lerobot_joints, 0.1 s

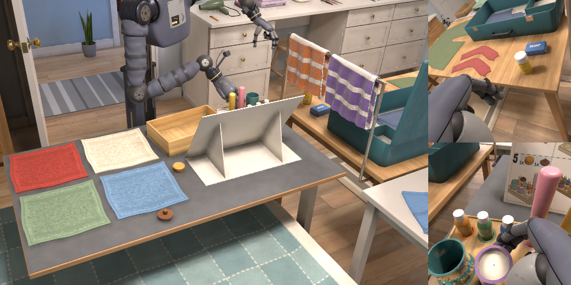R joints 4 13 -43 120 -13 -76 91, 448 -6 93, 23 55 -80, 85 -51 -10, 45, tips 15 17 124, 24 77 125, 6 77 125, -11 43 56, -22 42 51. L joints 22 105 -46 138 40 -38 82, 399 351 223, 8 -16 -98, -98 -18 -5, 78, tips 15 0 124, 24 -93 126, 6 -93 125, -10 -40 66, -21 -39 59. Torso joints 768. Base. Camera 1239 -1654 1004, -41 74 -53, 87 50 3
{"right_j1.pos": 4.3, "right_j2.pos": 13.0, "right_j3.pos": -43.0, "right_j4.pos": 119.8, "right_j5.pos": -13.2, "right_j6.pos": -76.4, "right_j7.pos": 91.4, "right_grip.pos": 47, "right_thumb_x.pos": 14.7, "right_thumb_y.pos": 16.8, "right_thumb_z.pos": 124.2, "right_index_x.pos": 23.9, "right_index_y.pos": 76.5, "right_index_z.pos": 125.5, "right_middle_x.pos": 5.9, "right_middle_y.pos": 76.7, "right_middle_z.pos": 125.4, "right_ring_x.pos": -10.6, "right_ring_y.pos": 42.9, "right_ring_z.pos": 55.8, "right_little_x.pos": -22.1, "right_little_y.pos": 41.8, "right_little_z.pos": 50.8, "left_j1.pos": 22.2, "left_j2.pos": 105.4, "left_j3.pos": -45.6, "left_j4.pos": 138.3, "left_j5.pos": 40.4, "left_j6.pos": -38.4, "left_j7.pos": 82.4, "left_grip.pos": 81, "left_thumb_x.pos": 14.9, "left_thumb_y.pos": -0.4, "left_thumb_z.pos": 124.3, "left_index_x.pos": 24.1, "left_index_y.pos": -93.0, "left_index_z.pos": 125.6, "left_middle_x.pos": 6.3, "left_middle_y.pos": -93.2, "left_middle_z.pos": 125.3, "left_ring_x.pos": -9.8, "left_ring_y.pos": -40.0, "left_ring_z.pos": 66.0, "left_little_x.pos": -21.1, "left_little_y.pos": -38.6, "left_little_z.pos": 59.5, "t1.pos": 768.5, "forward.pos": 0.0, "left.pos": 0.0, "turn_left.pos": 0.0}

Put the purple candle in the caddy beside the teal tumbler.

{"right_j1.pos": 4.0, "right_j2.pos": 13.2, "right_j3.pos": -42.9, "right_j4.pos": 119.5, "right_j5.pos": -13.4, "right_j6.pos": -75.8, "right_j7.pos": 91.6, "right_grip.pos": 31, "right_thumb_x.pos": 17.1, "right_thumb_y.pos": 48.7, "right_thumb_z.pos": 115.3, "right_index_x.pos": 22.1, "right_index_y.pos": 58.9, "right_index_z.pos": 121.6, "right_middle_x.pos": 5.7, "right_middle_y.pos": 60.8, "right_middle_z.pos": 121.0, "right_ring_x.pos": -10.3, "right_ring_y.pos": 42.8, "right_ring_z.pos": 56.1, "right_little_x.pos": -21.7, "right_little_y.pos": 41.8, "right_little_z.pos": 50.7, "left_j1.pos": 22.2, "left_j2.pos": 105.4, "left_j3.pos": -45.6, "left_j4.pos": 138.4, "left_j5.pos": 40.3, "left_j6.pos": -38.3, "left_j7.pos": 82.5, "left_grip.pos": 81, "left_thumb_x.pos": 15.0, "left_thumb_y.pos": -0.5, "left_thumb_z.pos": 124.3, "left_index_x.pos": 24.1, "left_index_y.pos": -93.1, "left_index_z.pos": 125.6, "left_middle_x.pos": 6.2, "left_middle_y.pos": -93.4, "left_middle_z.pos": 125.3, "left_ring_x.pos": -9.8, "left_ring_y.pos": -39.9, "left_ring_z.pos": 66.0, "left_little_x.pos": -20.8, "left_little_y.pos": -38.6, "left_little_z.pos": 59.5, "t1.pos": 768.5, "forward.pos": 0.0, "left.pos": 0.0, "turn_left.pos": 0.0}
